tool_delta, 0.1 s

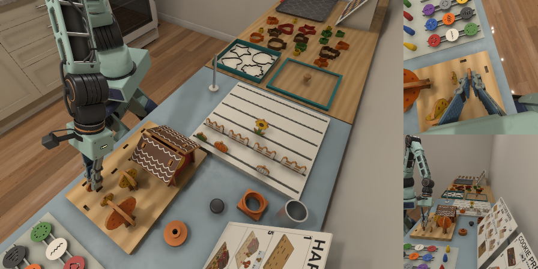R -306 540 246, -23 91 -34, -83 0 56, 7. Base. Camera 609, 0 79 61, 100 0 0

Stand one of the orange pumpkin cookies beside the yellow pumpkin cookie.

R500500502500500500501 B500500500
